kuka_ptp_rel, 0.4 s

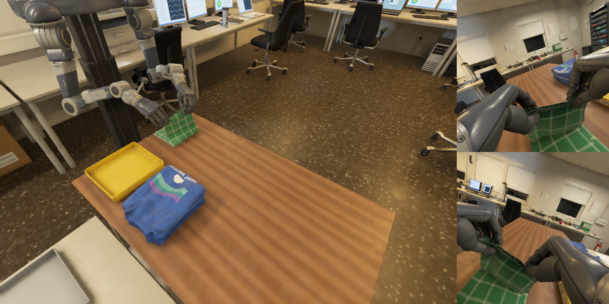R joints 44 10 -68 105 -6 -46 39, 533 -48 920, 40 35 -84, 91 -8 40, 0, tips 15 39 126, 22 50 126, 4 50 126, -12 45 121, -28 49 109. L joints 14 9 -26 101 20 -46 6, 545 52 922, 33 -42 -84, -91 9 -40, 0, tips 16 -42 122, 22 -56 125, 4 -56 124, -13 -52 122, -28 -54 109. Torso joints 608. Base. Camera 1293 -529 1514, -46 57 -68, 77 64 1

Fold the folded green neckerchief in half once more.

R: PTP_REL {A1 6.26, A2 -15.16, A3 2.11, A4 0.03, A5 0.60, A6 10.57, A7 -17.24}
L: PTP_REL {A1 1.42, A2 -7.00, A3 0.39, A4 0.69, A5 3.59, A6 7.55, A7 -8.30}
